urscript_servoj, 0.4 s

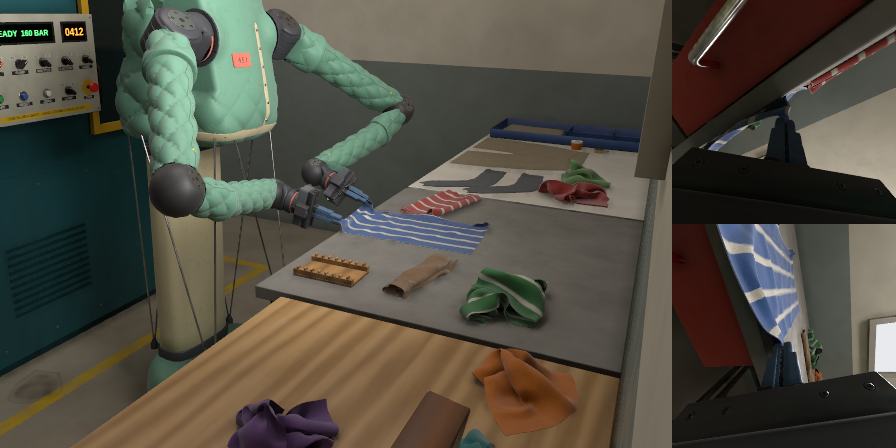R joints 50 42 -114 131 -43 -92 13, 500 -74 831, 96 13 -24, 24 3 97, 2. L joints 48 49 -114 134 -47 -89 -121, 483 127 837, 96 -13 -24, 27 68 68, 2. Torso joints 756. Base. Camera 1350 -1550 1393, -47 82 -32, 86 51 2
servoj([0.8665, 0.7244, -1.9857, 2.2905, -0.7524, -1.6123, 0.2274]) # right
rq_move(251) # right
servoj([0.8433, 0.8512, -1.9951, 2.3454, -0.8199, -1.5545, -2.1106]) # left
rq_move(251) # left
set_torso([0.756])
set_base([0.000, 0.000, 0.0000])

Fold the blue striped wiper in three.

servoj([0.8966, 0.7345, -1.9467, 2.3242, -0.6010, -1.5959, 0.1965]) # right
rq_move(254) # right
servoj([0.8146, 0.8666, -1.8932, 2.3807, -0.6806, -1.5465, -1.9274]) # left
rq_move(252) # left
